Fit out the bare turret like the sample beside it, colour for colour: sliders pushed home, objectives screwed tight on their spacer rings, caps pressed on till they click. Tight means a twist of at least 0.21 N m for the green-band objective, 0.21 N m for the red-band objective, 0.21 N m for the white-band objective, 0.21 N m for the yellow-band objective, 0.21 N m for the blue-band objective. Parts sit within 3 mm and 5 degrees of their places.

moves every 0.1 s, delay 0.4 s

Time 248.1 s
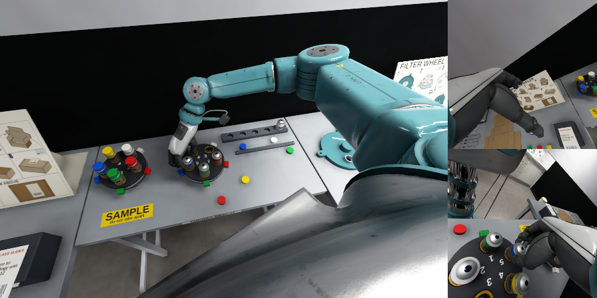C553 R473619320501600501429501430024t514526624i525564626m506565625e553552333 L375516267500600500552500414096t515512623i521394624m504394625e376522201 E469554

R501500499500532501500e516524494
R501500499500536500500e514541490
R501500499501546500500e504547488
R501500500501555500500
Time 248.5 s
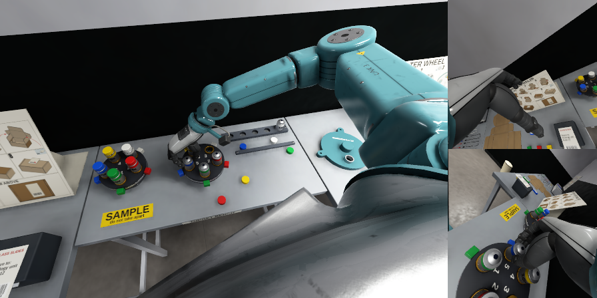C553 R473619320501600501402501478024t514526624i525564626m506566625e562545333 L375516267500600500552500415096t515512623i521394624m504394625e377522201 E469554

R500499500501559501500
R500499500501557501500t503514497i498491498m500493498
R500499500501549500500t500503499i499498499m500498499
R500498499501532500500t499500500i500501500m500501500
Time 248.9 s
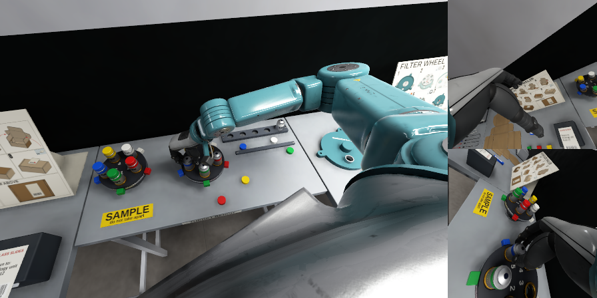C553 R473619320501600500407501537023t513526624i525564626m506566625e567559330 L375516267500600500552500415096t515512623i521394624m504394625e377522201 E469554

R500497499501501500500t500499500i500502500m500502500
R501496500501473500500t500499500i500502500m500502500e522484507
R501497500500454499500t501498500i500502500m500502500e537474510
R500499499500444499500t501494500i500508500m500506500
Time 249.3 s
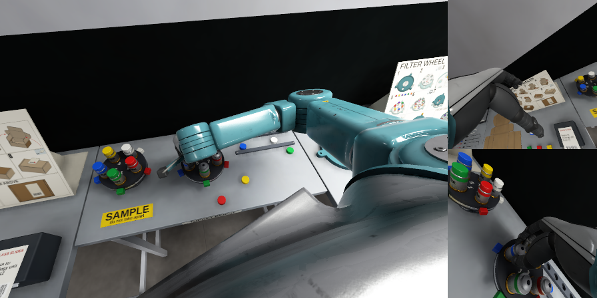C553 R473618320500600499459501591025t513525624i525565626m506566625e553572326 L375516267500600500552500415096t515512623i521394624m504394625e377522201 E469554

R500500499500441500500t501495500i499508499m500504500e531468508
R500500499499444501500t501498500i499505499e515455512
R500499501499454501500t501500500m500501500e499451512
R500498502499463501500i499499500e489456509
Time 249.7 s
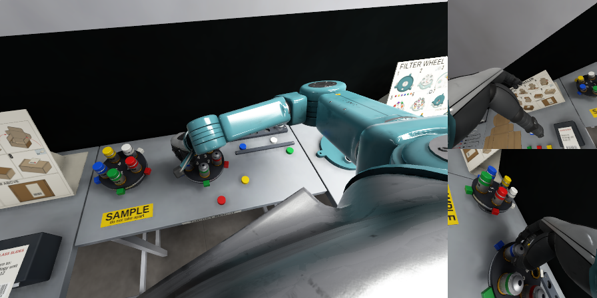C553 R473618320501600500424501565030t513523624i526568626m506569626e559568328 L375516267500600500552500414096t515512623i521394624m504394625e376522201 E469554

R500498502499467500500e485468506
R500499502500468500500
R499500501500466500500
R499500499499464500500
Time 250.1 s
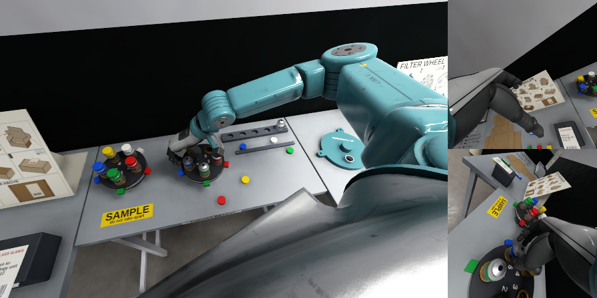C553 R473618320501600501400501495039t514520624i525574625m506573626e566551332 L375516267500600500552500414096t515512623i521394624m504394625e377522201 E469554

R500499499499461500500
R500500500500453500500e466511499
R499500500500445500500
R499500499500441500500
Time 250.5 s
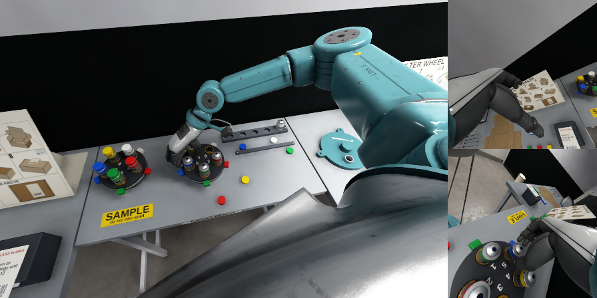C553 R473618320501600501414501448038t515520624i524573625m506573626e560545333 L375516267500600500552500415096t515512623i521394624m504394625e376522200 E469554

R500500499500440500500e443500489
R500501500501440499500
R500500501502440499500
R500500500501440499500e458494483
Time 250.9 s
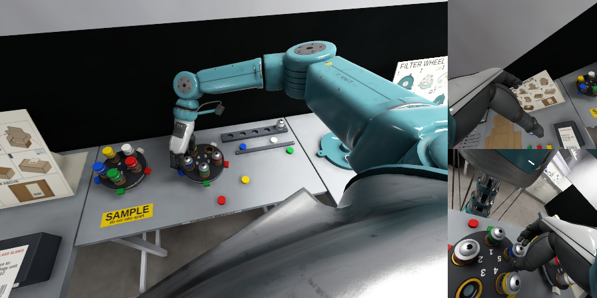C553 R473617320500600500470500404038t515520624i524573625m506573626e546550333 L375516267500600500552500415096t515512623i521394624m504394625e377522200 E469554

R500501501501442499500t500504500i500496500m500496500
R500502501502451499500t500505500i500495500m500494500
R500503501502463500500t500505500i500495500e487493493
R500503501501480500500t500505500i500495500m500494500
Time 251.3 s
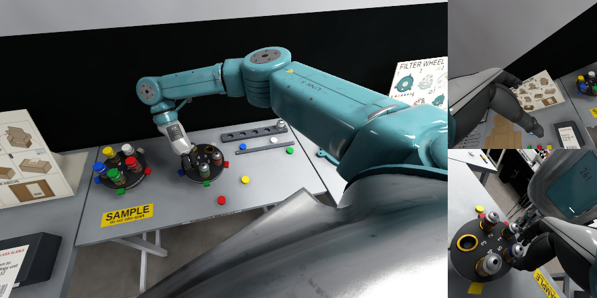C553 R473618320500600499556500417038t515520624i524573625m506573626e524551327 L375516267500600500552500415096t515512623i521394624m504394625e377522201 E469554

R500501501t501500500i500495500m500494500
R500501501501499500500t500499500i500499500m500494500
R500500501t501506499i499497499m500498499
Rt501516496i499494498m500495497
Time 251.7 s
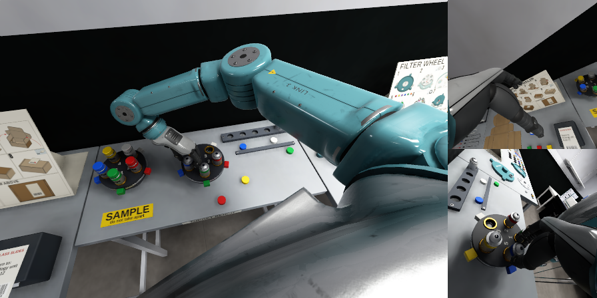C553 R473618320500600500594500467029t515524625i524568626m506568626e514548322 L375516267500600500552500414096t515512623i521394624m504394625e377522201 E469554

R499500501500504500500t502523493i499490497m499492495
R500500501500517500500i499490497m499491496
R501500501500531500500i498489497m500489496
R501500500500545500500t503520494e518506509
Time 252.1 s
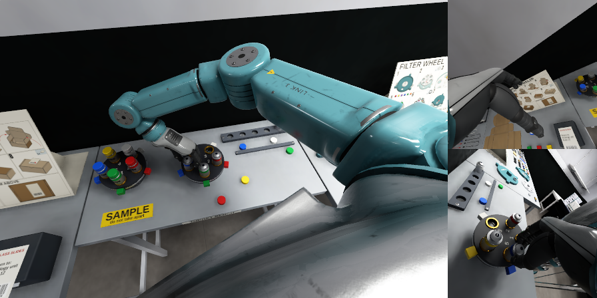C553 R473619320500600500595500470026t515524625i524567626m506565626e513548322 L375516267500600500552500415096t515512623i521394624m504394625e376522201 E469554

R501500500500555500500
R501500501500560501500t504521494m499490496e540504518
R501500501500560501500
R501500501500560500500
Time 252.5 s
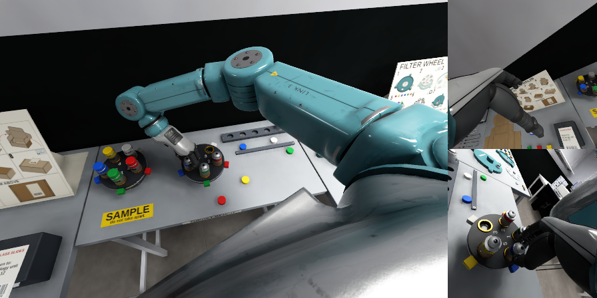C553 R473619320500600500581500441024t514527624i524566625m506565625e515550323 L375516267500600500552500415096t515512623i521394624m504394625e377522201 E469554

R501500500500560500500e555498513
R501500500500561500500
R501500500499558501500
R501500500499549502500e539486502
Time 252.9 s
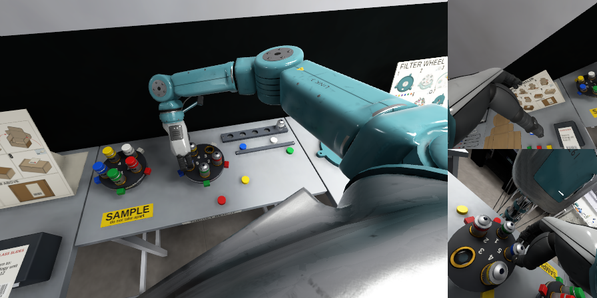C553 R473619320500600501507501400024t514527624i524566625m506565625e530551329 L375516267500600500552500414096t515512623i521394624m504394625e377522201 E469554

R501500500500540501500
R501500500500536500500e515478501
R501500499500534500500
R501500499499531501500e511494500
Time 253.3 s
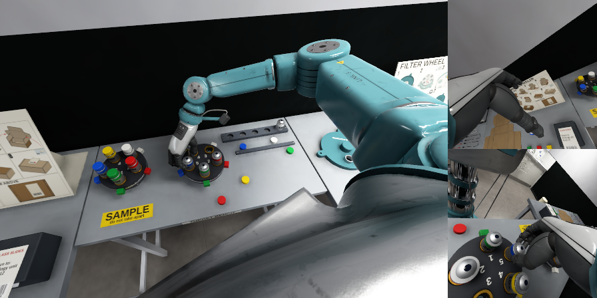C553 R473618320501600501429501429024t514527624i524566625m505565625e553550333 L375516267500600500552500414096t515512623i521394624m504394625e377522201 E469554

R501500498499530501500e515517497
R501500498500530500500e516531495
R500500497500538500500e511545491
R500500498501549500500e501547490
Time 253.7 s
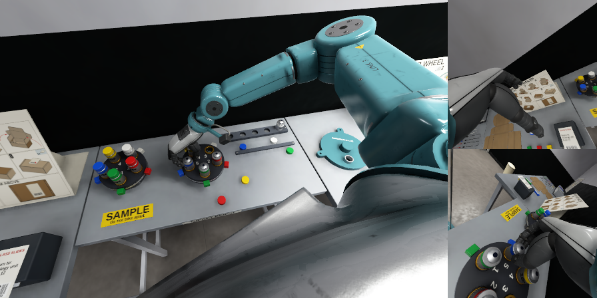C553 R473619320501600501403501474024t515527624i524566625m505565625e560541334 L375516267500600500552500415096t515512623i521394624m504394625e377522200 E469554

R500500499501556501500
R500500499501559501500t503519495m500491497
R499499499500554501500t501510498i499495499m500496499
R499499499500544500500t499500500i500501500m500501500e461520492
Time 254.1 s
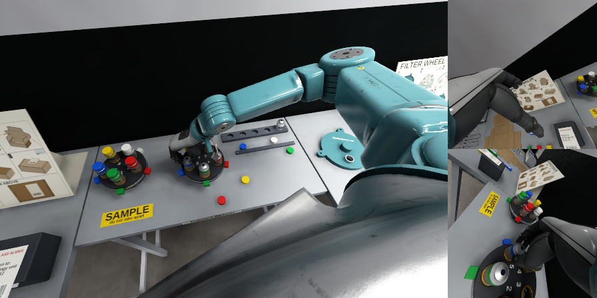C553 R473618320501600500403501526024t514527624i524566625m505565625e566552332 L375516267500600500552500415096t515512623i521394624m504394625e377522200 E469554

R500498499501521500500t500499500
R500497499501492500500t501499500i500502500m500502500
R500497500500468499500t501499500i500502500m500502500
R500498500500454499500t501497500i500503500m500503500e535477508
